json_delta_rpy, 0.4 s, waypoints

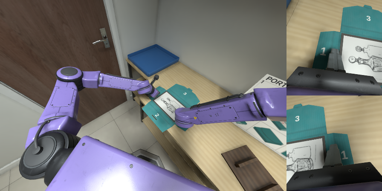R 453 -156 26, 52 -33 -79, -54 -84 0, 0. L 569 72 24, 54 -35 -76, -54 -84 0, 0. Base. Camera 120 25 586, 56 20 -80, 34 -94 0

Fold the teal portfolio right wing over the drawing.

{"right": {"position": {"x": -28.9, "y": -59.5, "z": 1.0}, "rotation": {"roll": 0.5, "pitch": 1.0, "yaw": 0.1}}, "left": {"position": {"x": -5.2, "y": 4.4, "z": -9.1}, "rotation": {"roll": 0.0, "pitch": 0.1, "yaw": 0.0}}}
